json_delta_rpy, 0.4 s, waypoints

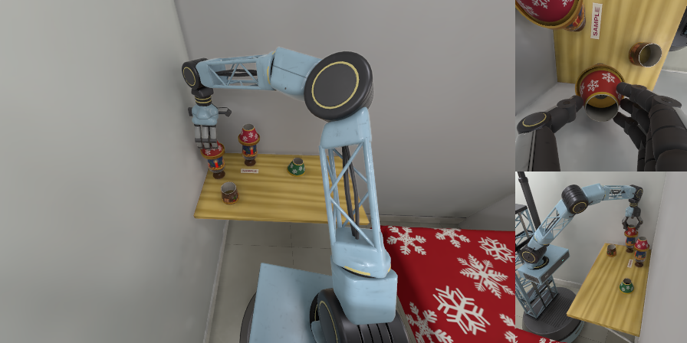R 600 538 239, -3 6 -100, -98 -20 1, 64, tips 0 -44 175, 30 34 178, 0 44 178, -30 34 177. Base. Head 10 48. Camera 18 217 724, 66 12 -74, 17 -99 0

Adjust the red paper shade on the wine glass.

{"arm": {"position": {"x": 0.7, "y": -0.6, "z": -1.5}, "rotation": {"roll": 0.1, "pitch": -0.2, "yaw": -8.1}, "grip": 0.39, "thumb": {"thumb_x": 0.0, "thumb_y": 1.2, "thumb_z": -0.2}, "index": {"index_x": 0.0, "index_y": -1.3, "index_z": 0.0}, "middle": {"middle_x": 0.0, "middle_y": -2.5, "middle_z": -0.6}, "ring": {"ring_x": 0.0, "ring_y": 1.0, "ring_z": 0.1}}}
